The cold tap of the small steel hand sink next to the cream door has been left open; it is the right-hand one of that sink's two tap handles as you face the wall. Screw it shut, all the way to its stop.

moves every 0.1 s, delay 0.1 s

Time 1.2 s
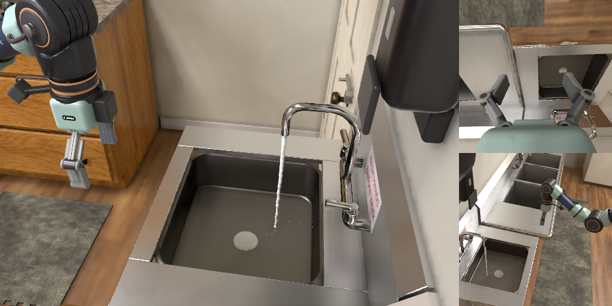C539 R447605375500600500516500599096e383569411

hold
B503501500
B512503500
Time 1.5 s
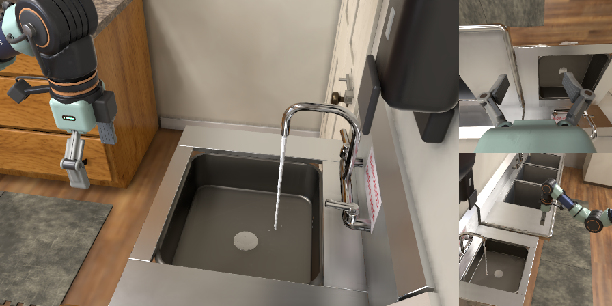C539 R447605375500600500516500599096e383569411

B525505500
B537507500
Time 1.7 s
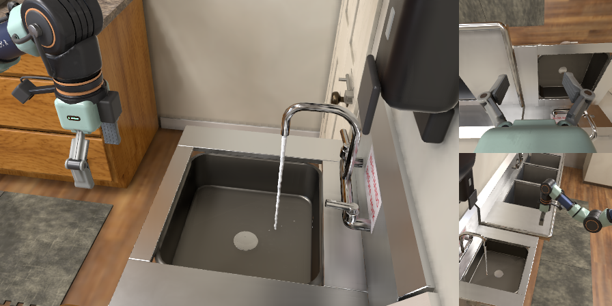C539 R450605375500600500516500599096e385569411

B547510499
B555512499
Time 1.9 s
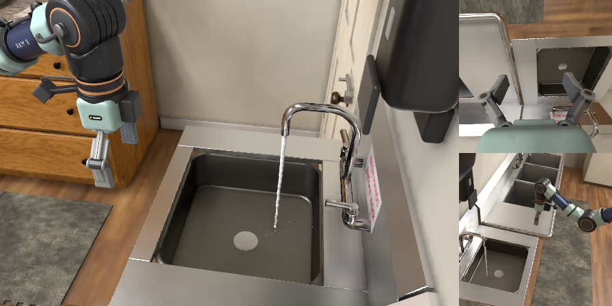C539 R458605375500600500516500599096e392569411

B560513499
B566514500
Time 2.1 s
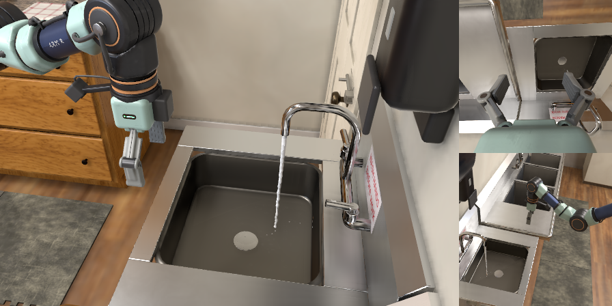C539 R470605376500600500516500599096e403569412

B566514500
B564514500
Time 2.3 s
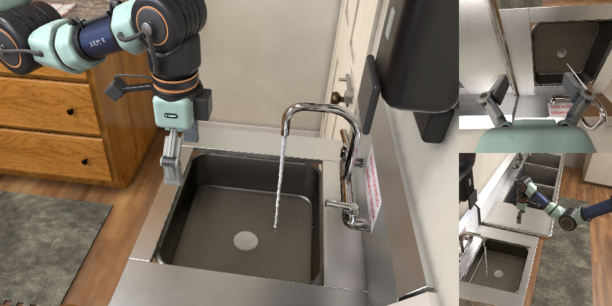C539 R485605376500600500516500599096e417569412

B559513499
B552511499
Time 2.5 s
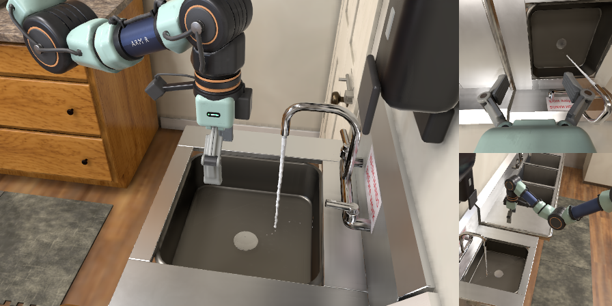C539 R499605377500600500516500599096e431569413

B544509499
B534507500
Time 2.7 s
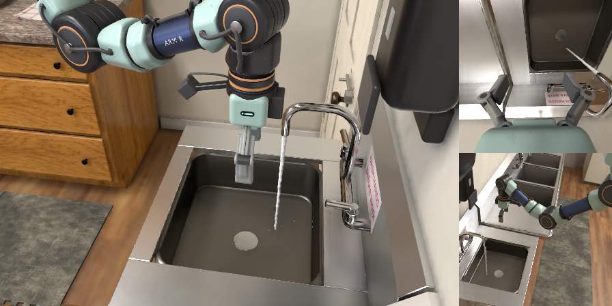C539 R509605377500600500517500599096e443569413

B522505500
B510502500
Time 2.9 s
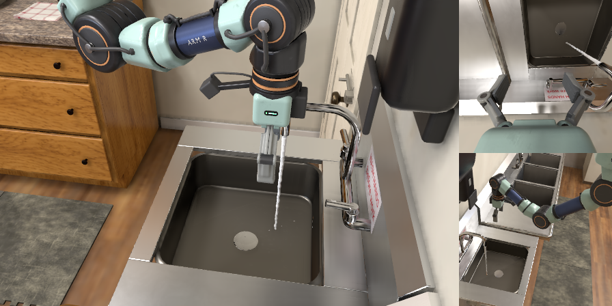C539 R516605377500600500517500599096e451569414

hold
hold
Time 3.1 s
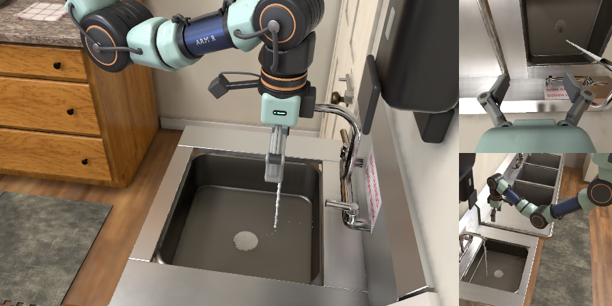C539 R517605377500600500517500599096e454569414

hold
hold
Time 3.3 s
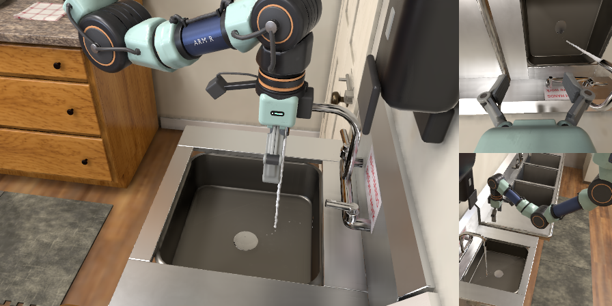C539 R517605377500600500517500599096e453569414

hold
R505507504499500495460
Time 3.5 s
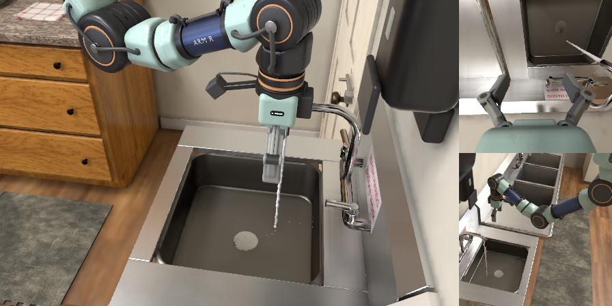C539 R517605377500600500517500599096e453569414

R512515508498499490460
R517523513497499486460
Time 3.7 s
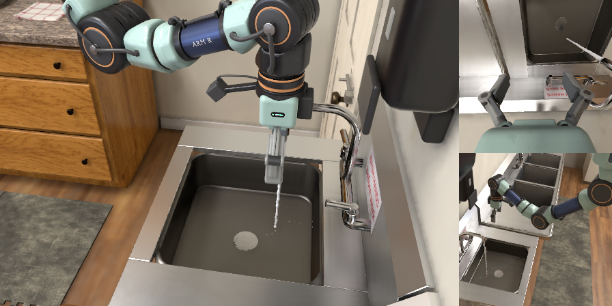C539 R519608379507600499516500599086e451572416

R521526513497499483460
R522529513497498481500
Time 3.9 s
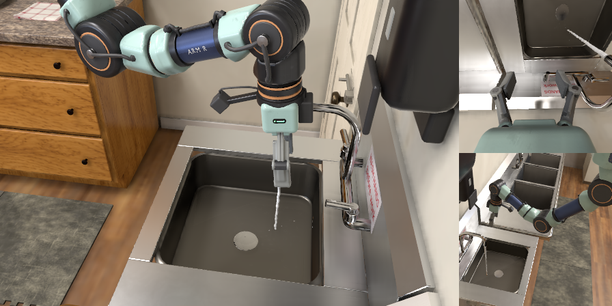C539 R524613382518598497516501599060e448575419

R524530512496498480500
R525530510496499480500
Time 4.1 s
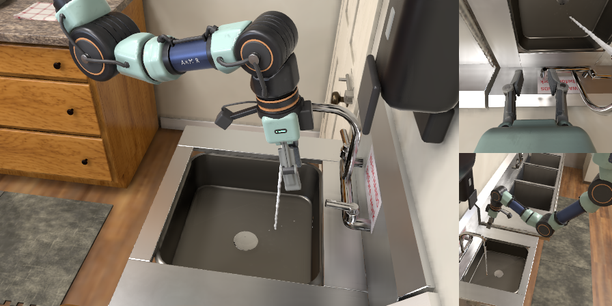C539 R529620384531595495514501599047e444578422

R526530508496499480500
R526529506496498480500
